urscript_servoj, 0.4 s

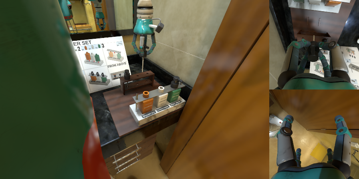R joints 85 140 -39 128 -52 87 -63, 236 -437 626, 56 -3 -83, -7 -100 -1, 126, tips 0 -73 123, 72 0 123, 0 72 123, -72 0 123. L joints 54 87 -66 106 89 -74 76, 405 456 251, 1 2 -100, -71 -70 -2, 27, tips 0 19 122, 21 0 122, 0 -21 122, -19 0 123. Torso joints 602. Base. Head 58 38. Camera 121 73 409, 42 67 -62, 85 -53 0
servoj([1.4882, 2.4426, -0.6737, 2.2350, -0.9104, 1.5155, -1.0932]) # right
rq_move(0) # right
set_thumb([0.000, -0.073, 0.123]) # right
set_index([0.072, 0.000, 0.123]) # right
set_middle([0.000, 0.072, 0.123]) # right
set_ring([-0.072, 0.000, 0.123]) # right
servoj([0.9428, 1.5161, -1.1587, 1.8426, 1.5577, -1.2862, 1.3270]) # left
rq_move(201) # left
set_thumb([0.000, 0.019, 0.122]) # left
set_index([0.021, 0.000, 0.122]) # left
set_middle([0.000, -0.021, 0.122]) # left
set_ring([-0.019, 0.000, 0.123]) # left
set_torso([0.602])
set_base([0.000, 0.000, 0.0000])
set_head([1.0126, 0.6677])

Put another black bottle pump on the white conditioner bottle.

servoj([1.4919, 2.4391, -0.6730, 2.2325, -0.9113, 1.5201, -1.0917]) # right
servoj([1.0882, 1.3830, -1.2044, 2.0134, 1.5235, -1.3637, 1.9023]) # left
rq_move(231) # left
set_thumb([0.000, 0.009, 0.117]) # left
set_index([0.006, 0.000, 0.115]) # left
set_middle([0.000, -0.006, 0.115]) # left
set_ring([-0.004, 0.000, 0.115]) # left
set_torso([0.601])
set_base([0.000, 0.000, -0.0001])
